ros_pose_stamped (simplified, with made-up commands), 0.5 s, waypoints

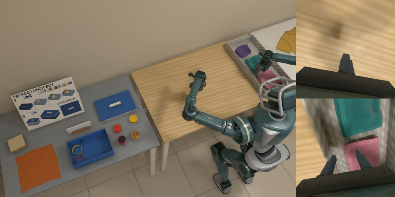R 473 -301 886, 0 -8 -100, 2 -100 8, 59. L 487 260 908, -1 0 -100, 3 -100 0, 0. Base. Camera -409 993 2601, 49 -19 -85, -38 -93 -1
right_pose: {position: {x: 0.4730, y: -0.3013, z: 0.8858}, orientation: {x: 0.999, y: 0.010, z: 0.001, w: 0.038}}
right_gripper: {position: 0.0595}
left_pose: {position: {x: 0.4872, y: 0.2599, z: 0.9080}, orientation: {x: 1.000, y: 0.014, z: -0.003, w: 0.000}}
left_gripper: {position: 0.0000}
base: {forward: 0.0000, left: 0.0000, turn_left: 0.000}

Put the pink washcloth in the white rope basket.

right_pose: {position: {x: 0.4669, y: -0.3041, z: 0.8957}, orientation: {x: 1.000, y: 0.010, z: 0.002, w: 0.002}}
right_gripper: {position: 0.0658}
left_pose: {position: {x: 0.4871, y: 0.2600, z: 0.9080}, orientation: {x: 1.000, y: 0.014, z: -0.003, w: 0.000}}
base: {forward: 0.0000, left: -0.0001, turn_left: 0.000}
